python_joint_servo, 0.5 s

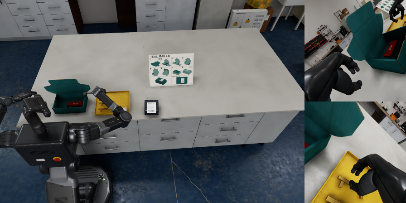R joints 56 49 -49 107 44 -78 43, 538 -244 83, 2 0 -100, 100 4 2, 19, tips 15 31 123, 23 65 125, 6 65 124, -10 40 65, -21 39 59. L joints 27 56 -9 109 83 -56 -18, 506 274 153, 32 -28 -90, -69 59 -43, 24, tips 15 -27 124, 24 -66 125, 6 -66 125, -10 -40 66, -21 -39 60. Torso joints 273. Base. Camera -705 -598 1466, 65 -5 -76, -8 -100 0
right.servo_j([0.984, 0.858, -0.858, 1.865, 0.773, -1.369, 0.745])
right.gripper.move(0.019)
right.move_thumb(0.015, 0.031, 0.123)
right.move_index(0.023, 0.065, 0.125)
right.move_middle(0.006, 0.065, 0.124)
right.move_ring(-0.010, 0.040, 0.065)
right.move_little(-0.021, 0.039, 0.059)
left.servo_j([0.476, 0.986, -0.161, 1.910, 1.447, -0.973, -0.320])
left.gripper.move(0.024)
left.move_thumb(0.015, -0.027, 0.124)
left.move_index(0.024, -0.066, 0.125)
left.move_middle(0.006, -0.066, 0.125)
left.move_ring(-0.010, -0.040, 0.066)
left.move_little(-0.021, -0.039, 0.060)
torso.move(0.273)
base.move(0.000, 0.000, 0.000)

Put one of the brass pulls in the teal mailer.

right.servo_j([0.959, 0.943, -0.857, 1.790, 0.837, -1.245, 0.650])
right.gripper.move(0.026)
right.move_thumb(0.015, 0.026, 0.124)
right.move_index(0.024, 0.067, 0.126)
right.move_middle(0.006, 0.068, 0.125)
right.move_ring(-0.010, 0.040, 0.066)
right.move_little(-0.021, 0.039, 0.060)
left.servo_j([0.476, 0.987, -0.160, 1.912, 1.447, -0.974, -0.319])
left.move_index(0.024, -0.066, 0.126)
